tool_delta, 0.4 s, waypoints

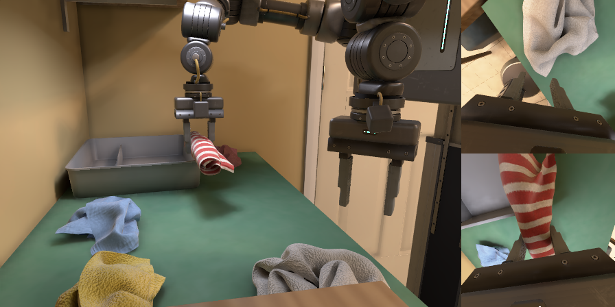R -75 178 791, 0 100 -1, 97 0 24, 43. L 199 184 460, 0 100 0, -84 0 54, 51. Base. Camera 301, 0 24 97, 100 0 0

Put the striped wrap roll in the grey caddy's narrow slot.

R525509499500500501497 L496519500500500501500 B500500528
